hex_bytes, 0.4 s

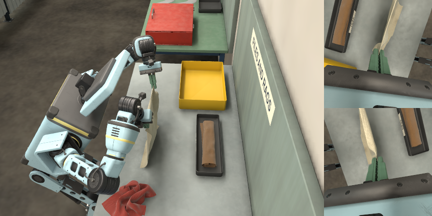R -96 993 1033, 24 89 38, 97 -19 -17, 2. L -67 995 1323, 15 89 -43, -99 17 1, 2. Base. Camera 1276, -2 65 76, 100 3 0

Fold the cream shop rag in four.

8A476E67C8B491783CFFF8A288D67476B9197D2FF3800800800
